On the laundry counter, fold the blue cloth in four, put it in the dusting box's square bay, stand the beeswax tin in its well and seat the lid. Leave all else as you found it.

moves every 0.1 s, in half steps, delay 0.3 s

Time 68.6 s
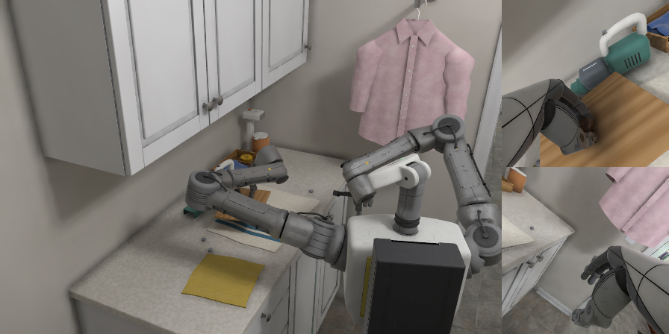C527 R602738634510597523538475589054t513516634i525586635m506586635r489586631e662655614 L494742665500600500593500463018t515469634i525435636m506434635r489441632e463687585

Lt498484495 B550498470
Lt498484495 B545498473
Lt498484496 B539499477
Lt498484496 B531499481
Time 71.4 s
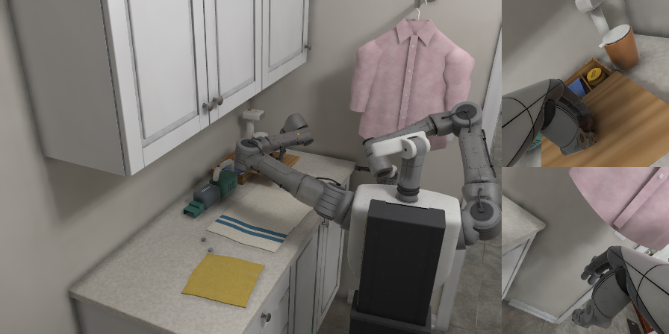C527 R630738669513597521552475582054t513516634i525586635m506586635r489586631e685655640 L520743749499600499586500449018t515469634i526436636m506434635r489441632e494695659

L422494536t497484495
L422494536t497484495
L423496535t496484496
L431498531t496484496
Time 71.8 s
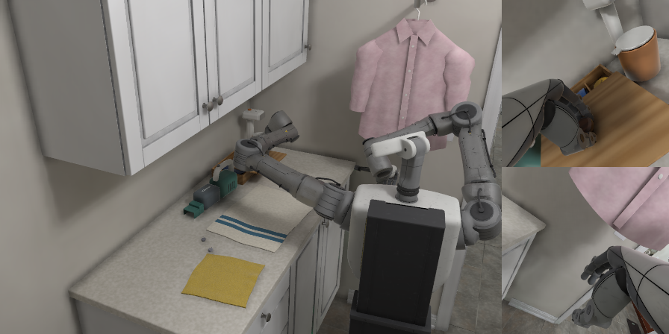C527 R630738669513597521552475582054t513516634i525586635m506586635r489586631e685655640 L501743759499600500586500449018t515469634i526436636m506434635r489441632e494696659

L439498526t496484496
L451500521t496484495m501504498
L461502517t496484495
L476500509t496484495e512504513
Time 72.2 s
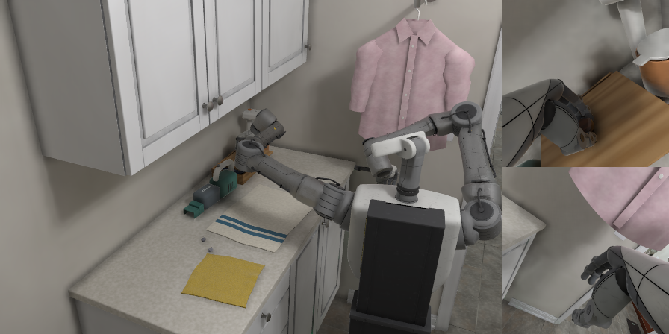C527 R630738669513597521552475582054t513516634i525586635m506586635r489586631e686655640 L488744765500600500586500449018t515470634i526436636m506434635r489441632e496698662

L490496501t496484495
Lt496484495
Lt496484496
Lt497484496
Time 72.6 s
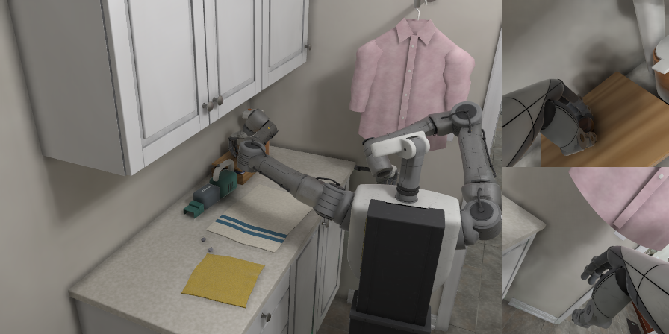C527 R630738669513597521552475582054t513516634i525586635m506586635r489586631e686655640 L482745768499600500586501449018t515469634i526436636m507434635r489441632e497699663

L500498497t497484496
L500502497503498500500t497484495
L500504497t497484495
L500504497t497484495
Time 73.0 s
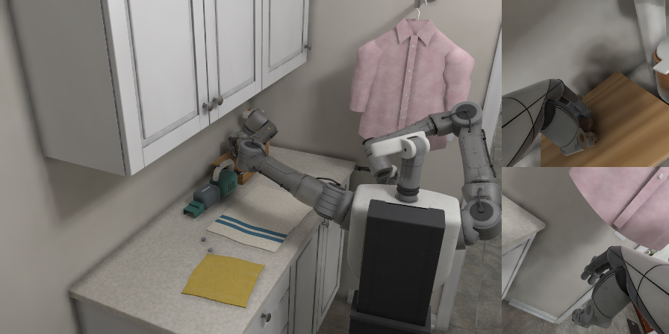C527 R630738669513597521552475582054t513516634i525586635m506586635r489586631e686655640 L482745768499600501586501449018t515469634i526436636m507434635r489441632e497699663

L502504496t497484496
L502504496t497484496
L502504496t497484496
L502504496t497484495
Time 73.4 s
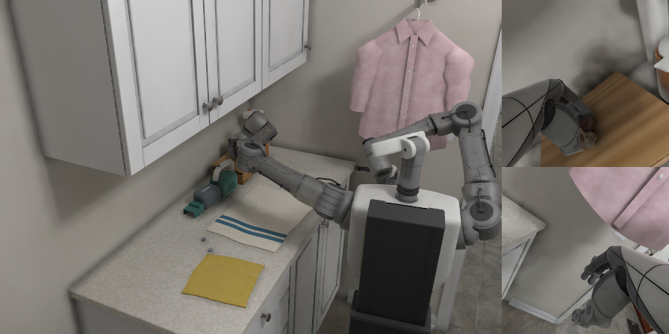C527 R630738669513597521552475582054t513516634i525586635m506586635r489586631e686655640 L482748768499600502586502449018t515469634i526436636m507434635r489441632e497700663

L502506496t497484495
L502506496t497485495
Lt497485496i497512496
L501504499500500500500t497485496
